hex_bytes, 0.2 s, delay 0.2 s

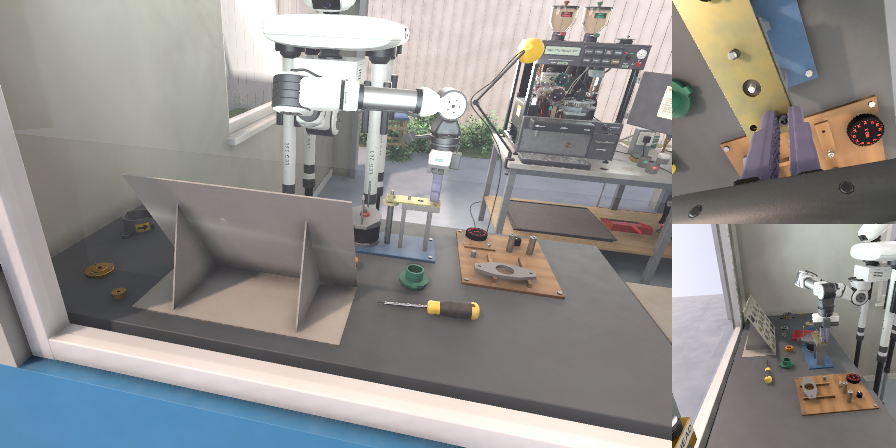R 263 367 961, 0 100 0, 33 0 95, 10. Base. Camera 517, 2 43 90, 100 -4 0

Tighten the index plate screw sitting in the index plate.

8017FF8007EB7F2BE6FFF800800800
